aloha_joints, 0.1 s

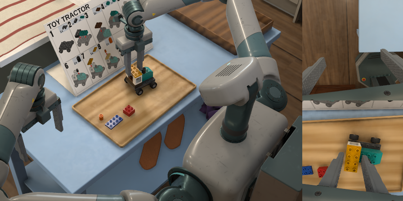R joints 116 44 -119 105 -75 76 72, 592 -265 107, 0 0 -100, -29 -96 0, 41. L joints 111 49 -87 113 -69 102 -113, 518 252 247, 0 0 -100, 0 -100 0, 128. Torso joints 579. Camera -216 749 1358, 39 -55 -74, -79 -61 3
[1.941, 0.849, -1.514, 1.966, -1.211, 1.779, -1.978, 1.00, 2.021, 0.767, -2.072, 1.839, -1.305, 1.320, 1.254, 0.32, 0.579]

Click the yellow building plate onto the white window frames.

[1.942, 0.850, -1.513, 1.968, -1.210, 1.780, -1.977, 1.00, 2.023, 0.769, -2.071, 1.842, -1.305, 1.322, 1.255, 0.36, 0.579]
